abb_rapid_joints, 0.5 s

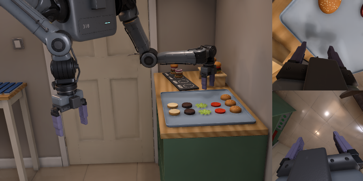R joints -46 123 10 122 -44 0 138, 353 -402 1045, 0 0 -100, 0 -100 0, 94. L joints 9 14 29 82 47 -100 -84, 380 566 920, 0 0 -100, -11 -99 0, 69. Torso joints 584. Base. Camera 1095 -907 1460, -62 71 -33, 76 64 -6
T_ROB_R: MoveAbsJ [-46.2,123.1,9.8,121.6,-44.0,0.1,138.3], vmax, fine, tool0;
T_ROB_R: g_MoveTo 94.0;
T_ROB_L: MoveAbsJ [9.4,14.1,29.0,81.9,47.3,-100.2,-84.2], vmax, fine, tool0;
T_ROB_L: g_MoveTo 68.7;
Set_torso [584.2];
Set_base [0.0,0.0,0.0];

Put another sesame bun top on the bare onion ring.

T_ROB_R: MoveAbsJ [-46.1,123.0,9.7,121.6,-44.0,0.0,138.3], vmax, fine, tool0;
T_ROB_L: MoveAbsJ [28.4,13.9,24.4,58.4,48.3,-89.7,-77.7], vmax, fine, tool0;
